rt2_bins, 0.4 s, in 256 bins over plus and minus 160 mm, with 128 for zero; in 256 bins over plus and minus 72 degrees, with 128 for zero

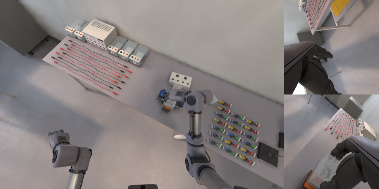R 426 -199 221, -1 1 -100, 50 87 0, 54, tips 15 12 124, 24 81 125, 5 81 125, -12 43 55, -28 40 51. L 188 449 261, -34 69 -63, -94 -21 27, 96, tips 15 12 123, 26 -105 124, 5 -106 125, -16 -106 122, -40 -102 103. Base. Camera 216 -2 916, 36 -1 -93, -3 -100 0

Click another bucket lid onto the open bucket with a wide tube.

0 127 128 120 128 128 128 152 128 128 128 128 128 128 128 128 128 128 128 128 128 128 128 128 128 128 128 128 128 0 128 128 128 128 128 128 128 128 128 128 128 128 128 128 128 128 128 128
